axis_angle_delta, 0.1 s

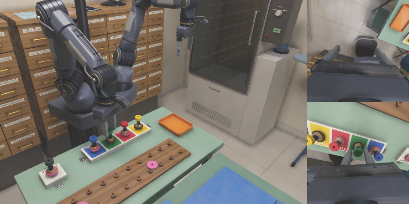R 401 -314 77, 0 0 -100, 9 -100 0, 37. L 443 213 259, 0 0 -100, 0 -100 0, 110. Base. Camera 928 -832 624, -46 73 -50, 84 54 1

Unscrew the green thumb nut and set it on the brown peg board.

right position: 0.0 0.0 -0.1; rotation: 0.00 0.01 -1.00 9.4
left position: 0.0 0.0 0.0; rotation: 0.60 -0.80 -0.02 0.1
base: 0.0 0.0 0.0
